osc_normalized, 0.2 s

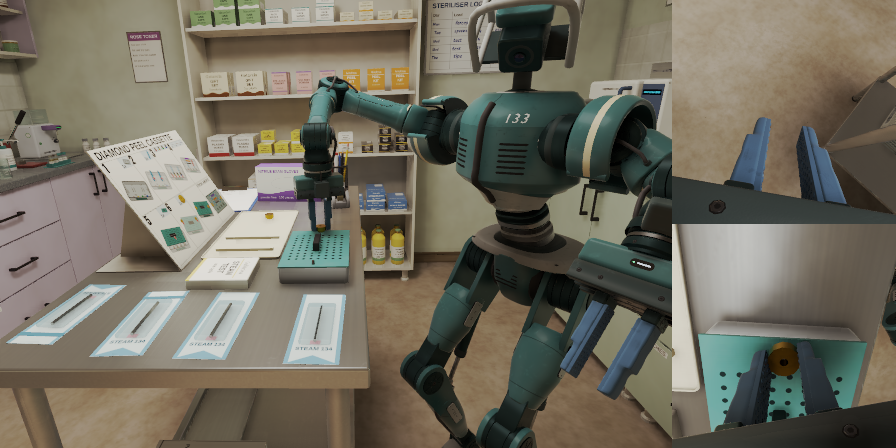R 429 -223 58, 0 1 -100, -95 31 0, 24. L 516 436 110, 64 -3 -77, -6 -100 -1, 24. Base. Camera 875 575 367, -50 -81 -32, -85 53 -3

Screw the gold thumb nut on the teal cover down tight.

[0.002, 0.000, -0.001, 0.005, 0.001, 0.182, 0.39, 0.000, 0.000, 0.000, 0.000, 0.000, 0.000, 0.57, 0.000, 0.000, 0.000]
